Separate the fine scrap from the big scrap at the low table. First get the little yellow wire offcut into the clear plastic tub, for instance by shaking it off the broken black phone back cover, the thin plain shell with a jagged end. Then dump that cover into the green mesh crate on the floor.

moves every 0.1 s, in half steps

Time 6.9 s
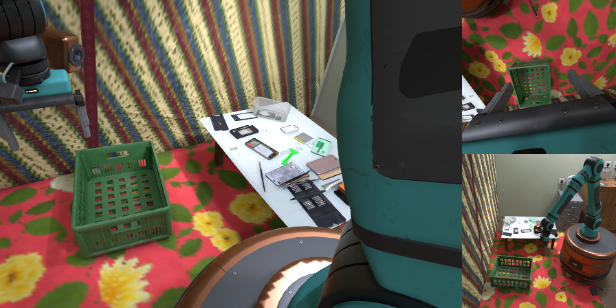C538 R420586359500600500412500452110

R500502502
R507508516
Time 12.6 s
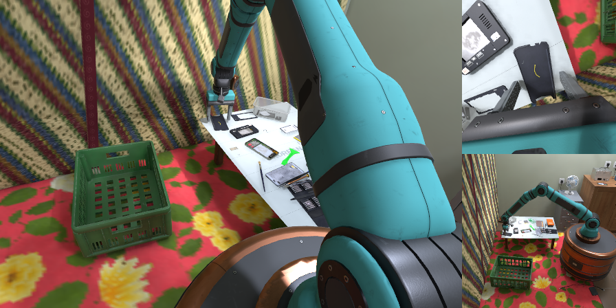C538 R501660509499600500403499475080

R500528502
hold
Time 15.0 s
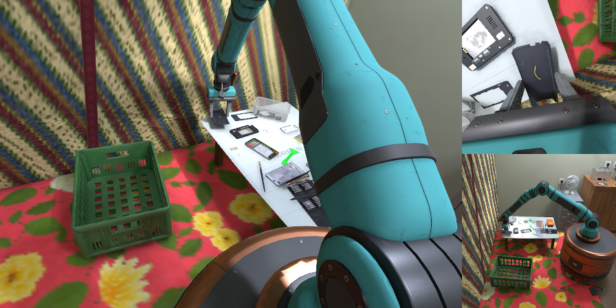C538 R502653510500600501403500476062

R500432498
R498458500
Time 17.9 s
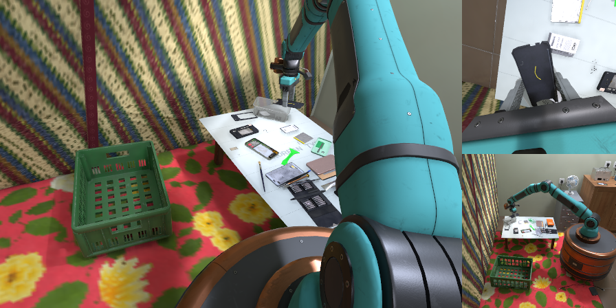C538 R579642528513599491446500416062

R498508502489500481500
R494512504481500471500
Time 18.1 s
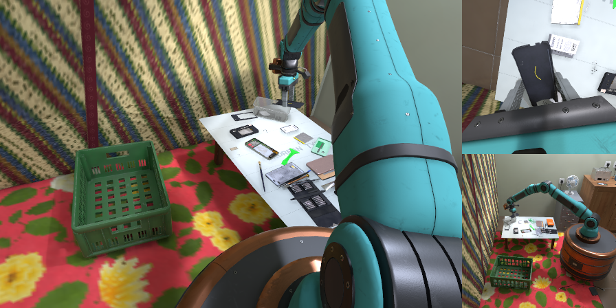C538 R578642529518598488446500416062

R494514504476500465500
R492510504476500461500
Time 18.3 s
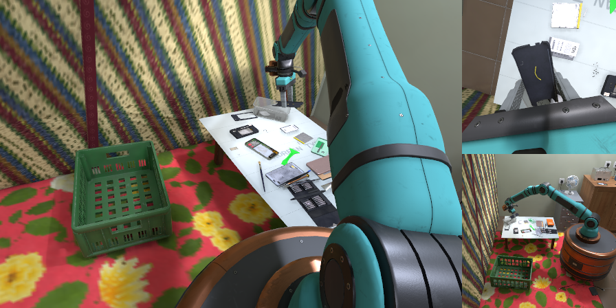C538 R578643529527595482446499416062

R494508504476500461500
R494504506480500465500
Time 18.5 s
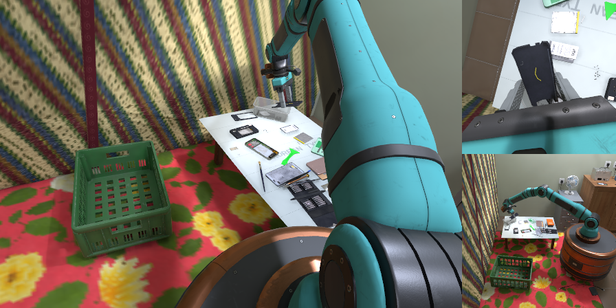C538 R578644529535591478446500416062

R492502506480500467500
R492502506481500469500
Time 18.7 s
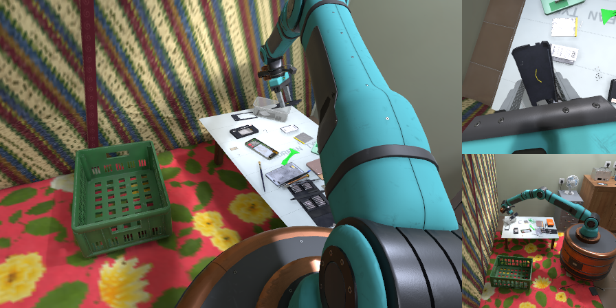C538 R577644529542586473446500416062

R492502506481498471500
R492502504483498473500
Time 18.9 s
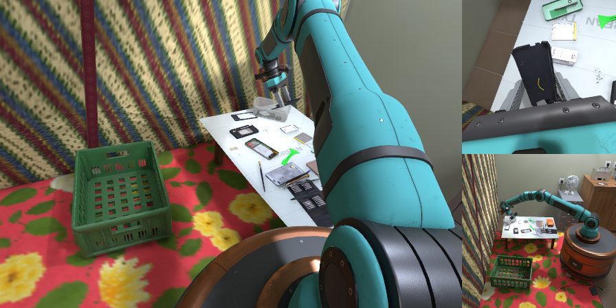C538 R576644530551580468446500416062

R494502504485500477500
R496502502489500483500
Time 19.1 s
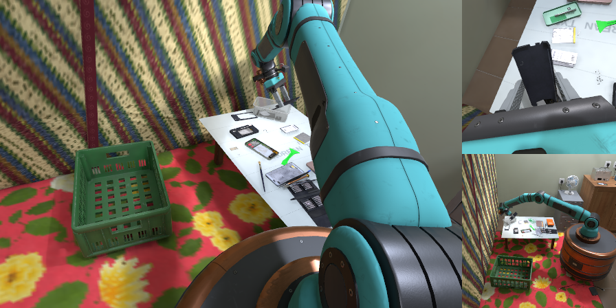C538 R576643530555576465446500416062

hold
hold
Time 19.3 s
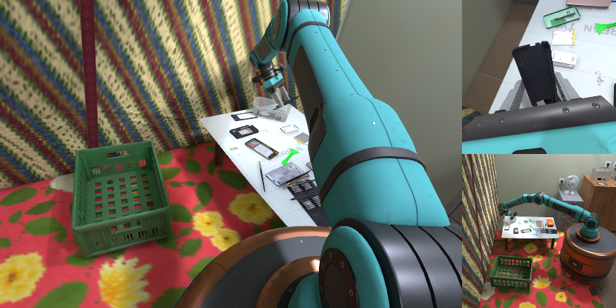C538 R576644530557574463446500416062

R498502502500500498500
hold
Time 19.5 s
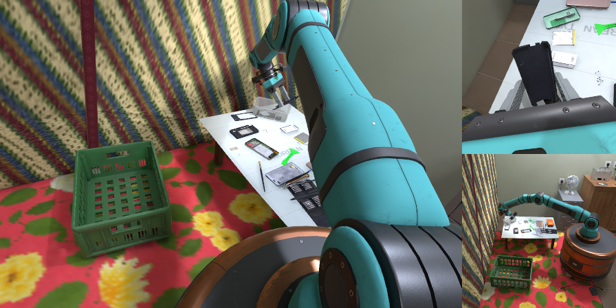C538 R576643530557573463446500416062

hold
hold
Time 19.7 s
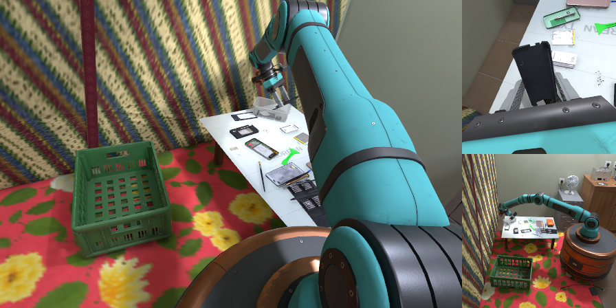C538 R576643530558573464446500416062

hold
R502490498506500510500
R504478496513500521500
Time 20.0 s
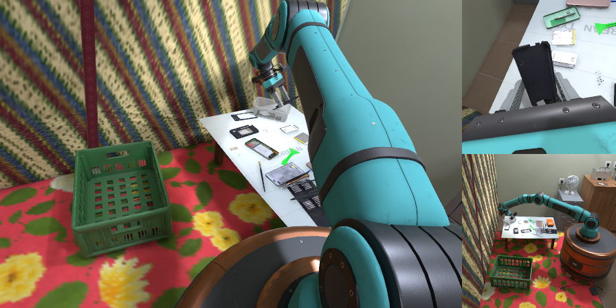C538 R576644530557574464447500415062

R506462494520500533500
R502456492526500539500
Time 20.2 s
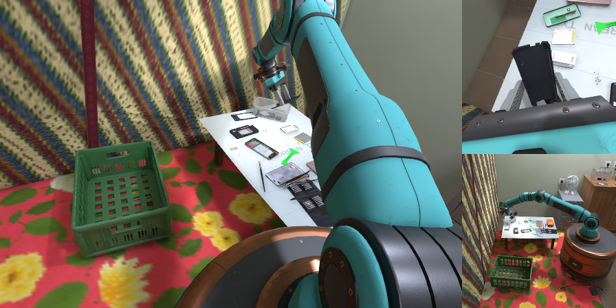C538 R576641530552579467447500415062

R481460479524500539500
R452468464522500535500
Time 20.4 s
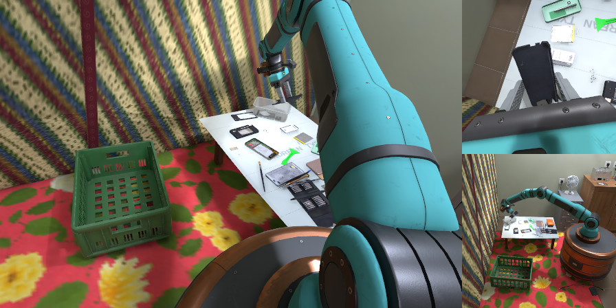C538 R576637529542587473447500415062

R412484446517500527500
R387496435511500519500
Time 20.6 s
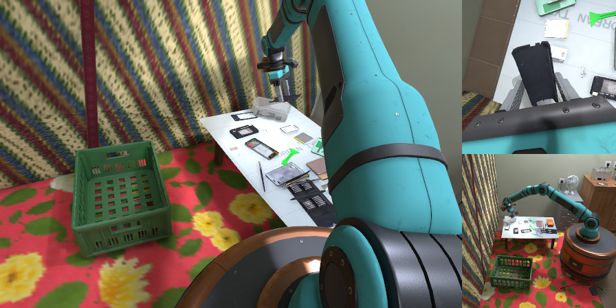C538 R573635526537590477447500415062

R371504428507502512500
R365508424506502510500
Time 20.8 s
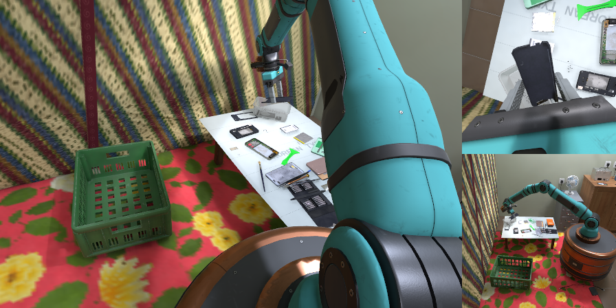C538 R561635520532593481447500415062

R364508421506502508500
R364510421504500510500
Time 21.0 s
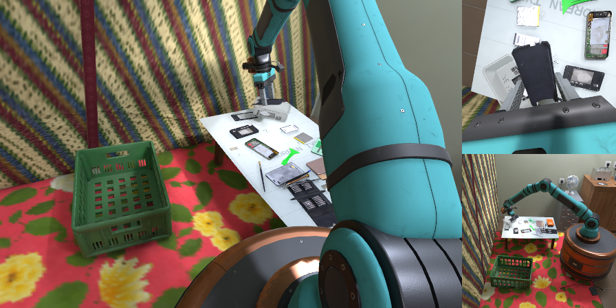C538 R551636514529594482446501416062

R363510423504500508500
R363510423504500510500
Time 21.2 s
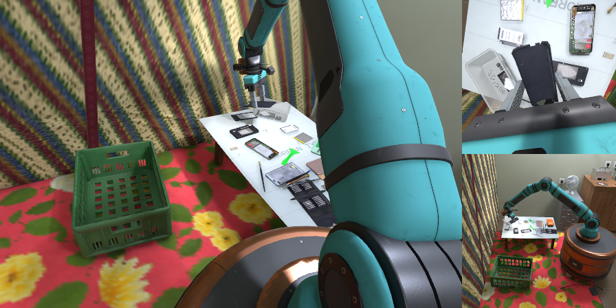C538 R540636507527595483447500415062

R363510423506500508500
R364510421506500510500
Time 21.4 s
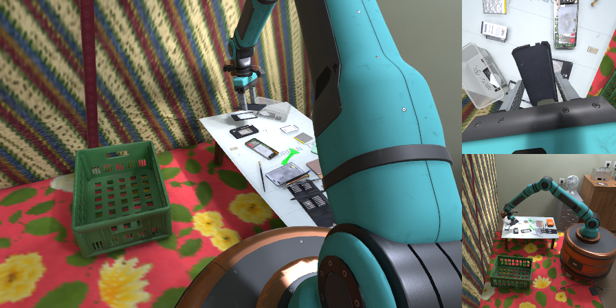C538 R529637501525596485447500415062

R364510421506500510500
R364510421504500510500
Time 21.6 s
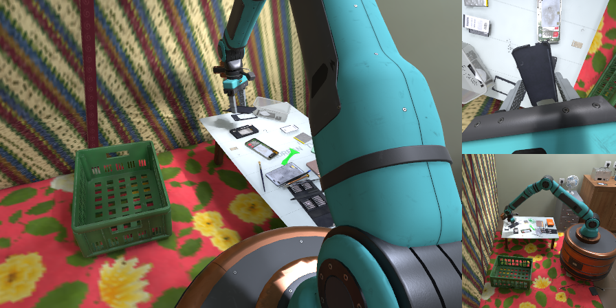C538 R519637495523596486447501415062

R363508423504500508500
R363510423504500508500
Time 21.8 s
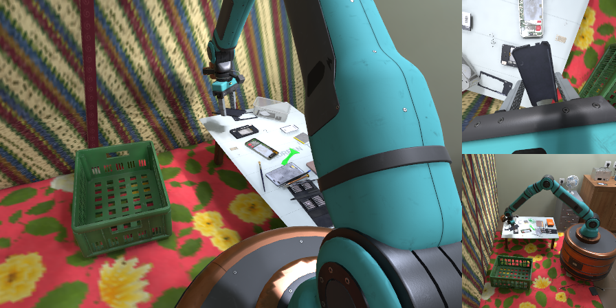C538 R508638489520597488447500415062

R363510423504500508500
R363510423506500510500
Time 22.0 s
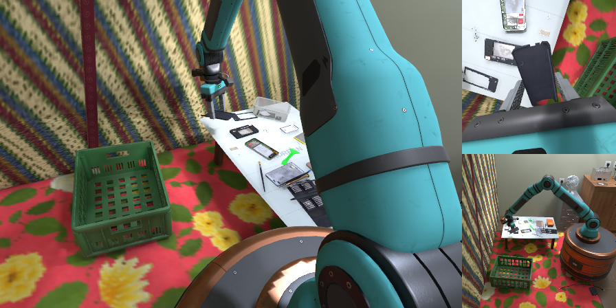C538 R497638483518598489447500415062

R364510421506500510500
R363510423506500510500
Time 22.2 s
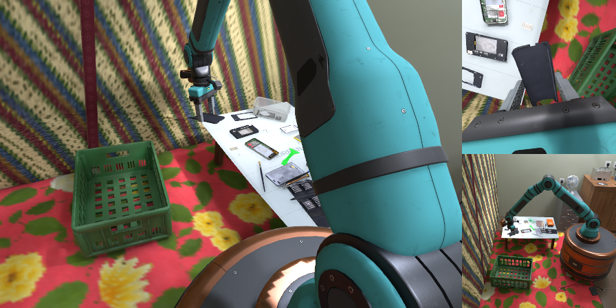C538 R487639477516598491447500415062

R363510423504500508500
R363510423504500508500
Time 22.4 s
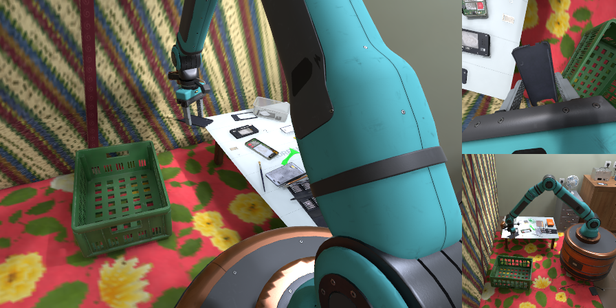C538 R476639471514599492447501415062

R363510423504500508500
R366510422506500510500
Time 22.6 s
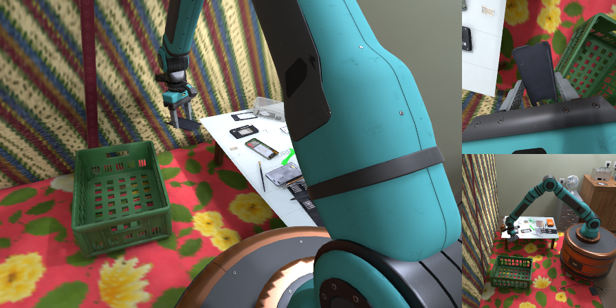C538 R465640465512599493447501415062

R364510421506500510500
R363512423506500510500
